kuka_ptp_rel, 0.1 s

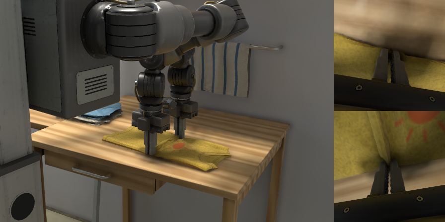R joints 93 8 -123 127 -61 -17 24, 343 -113 18, 0 0 -100, 1 -100 0, 6. L joints 87 -23 -118 55 -66 13 -9, 509 -114 18, 1 -1 -100, 0 -100 1, 7. Torso joints 689. Base. Camera -611 -807 524, 79 53 -31, 56 -83 3

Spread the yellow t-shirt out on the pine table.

R: PTP_REL {A1 0.81, A2 0.14, A3 0.47, A4 0.88, A5 -0.26, A6 0.54, A7 0.70}
R: GRIP(7.2)
L: PTP_REL {A1 0.62, A2 1.18, A3 1.09, A4 2.35, A5 0.35, A6 -1.29, A7 0.93}
L: GRIP(7.3)
